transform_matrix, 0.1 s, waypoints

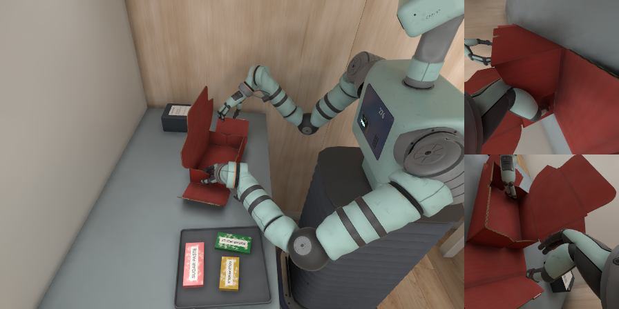R 494 -291 107, 23 -5 -97, 80 58 16, 44, tips 12 11 104, 18 68 105, 3 68 105. L 566 -19 23, 77 -1 -64, 8 99 8, 0, tips 14 -34 101, 18 -45 103, 3 -46 103. Base. Camera 440 638 720, 3 -75 -66, -100 -6 2
right matrix: -0.558 0.798 0.228 0.494 0.811 0.582 -0.052 -0.291 -0.174 0.156 -0.972 0.107; gripper: 0.044; thumb: 0.012 0.011 0.104; index: 0.018 0.068 0.105; middle: 0.003 0.068 0.105
left matrix: -0.634 0.083 0.769 0.566 0.112 0.994 -0.015 -0.019 -0.766 0.076 -0.639 0.023; gripper: 0.000; thumb: 0.014 -0.034 0.101; index: 0.018 -0.045 0.103; middle: 0.003 -0.046 0.103
base: 0.000 0.000 0.000

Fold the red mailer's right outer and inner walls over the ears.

right matrix: -0.038 0.999 0.005 0.483 0.997 0.037 0.065 -0.334 0.065 0.007 -0.998 0.098; gripper: 0.047; thumb: 0.012 0.010 0.104; index: 0.018 0.070 0.105; middle: 0.003 0.069 0.105
left matrix: -0.621 0.071 0.780 0.569 0.107 0.994 -0.005 -0.017 -0.776 0.080 -0.625 0.017; thumb: 0.015 -0.045 0.097; index: 0.017 -0.038 0.100
